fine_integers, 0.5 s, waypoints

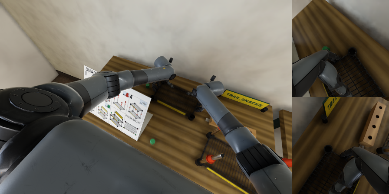R 631 -33 58, 16 65 -74, -2 -75 -67, 96, tips 17 -13 122, 29 108 123, 6 111 124, -18 110 120. L 639 173 58, 5 -59 -81, -2 -81 59, 96, tips 17 13 122, 29 -108 123, 6 -110 124, -18 -109 120. Base. Camera 110 33 781, 47 25 -85, 47 -88 0
63067,-3332,5827,-24071,1016,-1895,9600,1675,-1287,12184,2924,10771,12282,560,11063,12377,-1828,10993,11987,63887,17253,5784,25108,28,729,9600,1721,1297,12183,2924,-10773,12277,560,-11029,12390,-1821,-10923,12045,0,0,0

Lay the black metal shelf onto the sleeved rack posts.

62996,-1992,5844,-23590,1063,-1963,8806,1691,-1269,12220,2827,10092,12470,560,9641,12666,-1726,9768,12394,63863,15889,5792,24729,30,728,8838,1731,1306,12215,2833,-9858,12546,560,-9460,12599,-1723,-9796,12373,-1,0,-6
